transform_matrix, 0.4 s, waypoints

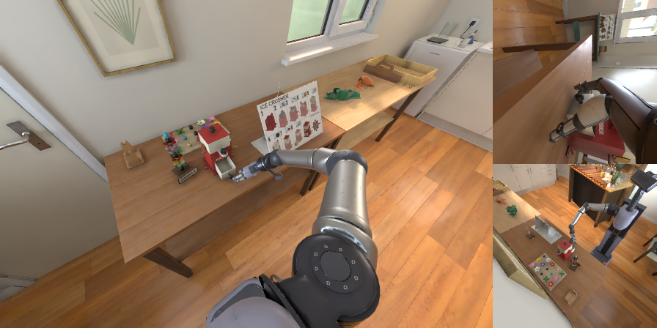R 515 -310 26, 58 7 -81, 0 100 9, 81, tips 13 -11 103, 20 90 104, 5 90 105, -8 33 55. Base. Head -35 50. Camera 114 -47 685, 53 -37 -77, -57 -82 0
matrix: -0.818 0.004 0.576 0.515 0.058 0.996 0.075 -0.310 -0.573 0.094 -0.814 0.026; gripper: 0.081; thumb: 0.013 -0.011 0.103; index: 0.020 0.090 0.104; middle: 0.005 0.090 0.105; ring: -0.008 0.033 0.055
base: 0.000 0.000 0.000
head: -0.610 0.871

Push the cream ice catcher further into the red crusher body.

matrix: -0.818 0.004 0.576 0.542 0.058 0.996 0.074 -0.310 -0.573 0.094 -0.814 0.028; thumb: 0.013 -0.010 0.104; index: 0.020 0.089 0.104
